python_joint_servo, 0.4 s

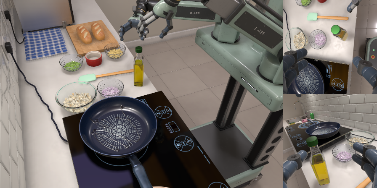R joints 38 87 27 77 -92 1, 538 -248 212, 56 80 -22, 81 -58 -8, 83, tips 0 -51 145, 12 49 147, -12 49 147. L joints -25 120 77 5 -96 25, 519 -77 314, 33 -26 -91, -94 -2 -34, 83, tips 0 51 146, 12 -49 147, -12 -49 147. Torso joints 688. Camera 896 707 791, -29 -67 -68, -92 38 1
right.servo_j([0.658, 1.522, 0.027, 1.344, -1.611, 0.023])
right.gripper.move(0.083)
right.move_thumb(0.000, -0.051, 0.145)
right.move_index(0.012, 0.049, 0.147)
right.move_middle(-0.012, 0.049, 0.147)
left.servo_j([-0.440, 2.094, 0.077, 0.095, -1.672, 0.441])
left.gripper.move(0.083)
left.move_thumb(0.000, 0.051, 0.146)
left.move_index(0.012, -0.049, 0.147)
left.move_middle(-0.012, -0.049, 0.147)
torso.move(0.688)

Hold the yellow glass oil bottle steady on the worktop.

right.servo_j([0.637, 1.468, 0.022, 1.297, -1.696, -0.129])
right.gripper.move(0.084)
right.move_index(0.012, 0.050, 0.147)
right.move_middle(-0.012, 0.050, 0.147)
left.servo_j([-0.590, 2.019, 0.077, 0.001, -1.580, 0.309])
left.gripper.move(0.084)
left.move_thumb(0.000, 0.052, 0.146)
left.move_index(0.012, -0.050, 0.147)
left.move_middle(-0.012, -0.050, 0.147)
